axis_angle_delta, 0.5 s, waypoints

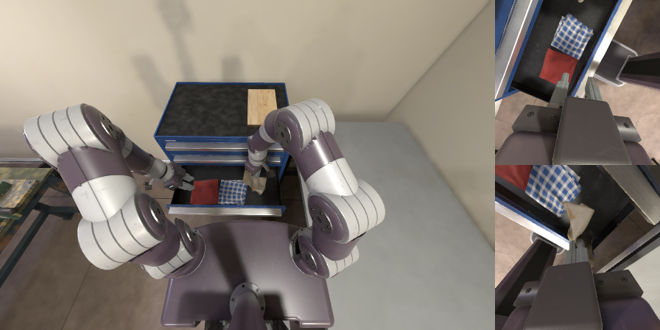R 387 -38 891, -1 0 -100, 71 -70 0, 3. L 330 248 917, 13 -40 -91, -96 -27 -2, 34. Base. Head 0 57. Camera 12 1 1561, 54 0 -84, 0 -100 0

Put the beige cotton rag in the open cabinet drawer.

right position: -0.2 -1.6 -0.4; rotation: 0.00 -0.01 1.00 22.0; gripper: 0.0
left position: -0.2 0.7 0.0
base: 0.0 0.0 0.0
